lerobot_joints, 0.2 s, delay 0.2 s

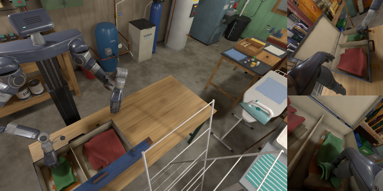R joints 60 55 -130 88 3 -51 97, 450 -237 57, 0 0 -100, 97 -26 0, 1, tips 12 35 124, 22 51 126, 7 52 125, -12 47 122, -27 49 110. L joints 44 43 -26 104 58 -112 -33, 454 249 383, 0 0 -100, -65 76 0, 96, tips 15 13 123, 21 -106 124, 4 -107 125, -12 -107 122, -28 -104 102. Torso joints 740. Base. Camera 1068 -73 1235, -49 47 -73, 62 78 9
{"right_j1.pos": 60.3, "right_j2.pos": 55.1, "right_j3.pos": -130.1, "right_j4.pos": 87.6, "right_j5.pos": 2.8, "right_j6.pos": -51.4, "right_j7.pos": 96.6, "right_grip.pos": 2, "right_thumb_x.pos": 12.1, "right_thumb_y.pos": 35.1, "right_thumb_z.pos": 124.0, "right_index_x.pos": 21.8, "right_index_y.pos": 51.3, "right_index_z.pos": 126.0, "right_middle_x.pos": 6.9, "right_middle_y.pos": 51.8, "right_middle_z.pos": 125.3, "right_ring_x.pos": -12.1, "right_ring_y.pos": 47.4, "right_ring_z.pos": 121.6, "right_little_x.pos": -27.2, "right_little_y.pos": 48.8, "right_little_z.pos": 109.6, "left_j1.pos": 43.6, "left_j2.pos": 42.7, "left_j3.pos": -25.6, "left_j4.pos": 104.1, "left_j5.pos": 58.3, "left_j6.pos": -112.2, "left_j7.pos": -33.1, "left_grip.pos": 100, "left_thumb_x.pos": 15.1, "left_thumb_y.pos": 12.5, "left_thumb_z.pos": 122.8, "left_index_x.pos": 20.9, "left_index_y.pos": -106.0, "left_index_z.pos": 123.9, "left_middle_x.pos": 4.0, "left_middle_y.pos": -106.8, "left_middle_z.pos": 125.4, "left_ring_x.pos": -12.4, "left_ring_y.pos": -107.3, "left_ring_z.pos": 121.9, "left_little_x.pos": -28.0, "left_little_y.pos": -104.2, "left_little_z.pos": 102.3, "t1.pos": 739.6, "forward.pos": 0.0, "left.pos": 0.0, "turn_left.pos": 0.0}

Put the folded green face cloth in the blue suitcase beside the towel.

{"right_j1.pos": 59.9, "right_j2.pos": 54.3, "right_j3.pos": -130.0, "right_j4.pos": 86.0, "right_j5.pos": 2.4, "right_j6.pos": -50.6, "right_j7.pos": 96.7, "right_grip.pos": 0, "right_thumb_x.pos": 20.8, "right_thumb_y.pos": 74.0, "right_thumb_z.pos": 104.2, "right_index_x.pos": 18.7, "right_index_y.pos": 27.3, "right_index_z.pos": 114.2, "right_middle_x.pos": 4.9, "right_middle_y.pos": 40.5, "right_middle_z.pos": 119.7, "right_ring_x.pos": -12.9, "right_ring_y.pos": 47.7, "right_ring_z.pos": 121.2, "right_little_x.pos": -27.2, "right_little_y.pos": 48.7, "right_little_z.pos": 109.6, "left_j1.pos": 43.6, "left_j2.pos": 42.8, "left_j3.pos": -25.6, "left_j4.pos": 104.1, "left_j5.pos": 58.3, "left_j6.pos": -112.2, "left_j7.pos": -33.1, "left_grip.pos": 100, "left_thumb_x.pos": 15.0, "left_thumb_y.pos": 12.6, "left_thumb_z.pos": 123.3, "left_index_x.pos": 20.9, "left_index_y.pos": -106.7, "left_index_z.pos": 123.5, "left_middle_x.pos": 4.0, "left_middle_y.pos": -106.8, "left_middle_z.pos": 124.6, "left_ring_x.pos": -12.4, "left_ring_y.pos": -107.3, "left_ring_z.pos": 121.9, "left_little_x.pos": -27.6, "left_little_y.pos": -104.2, "left_little_z.pos": 102.2, "t1.pos": 739.5, "forward.pos": 0.0, "left.pos": 0.0, "turn_left.pos": 0.0}
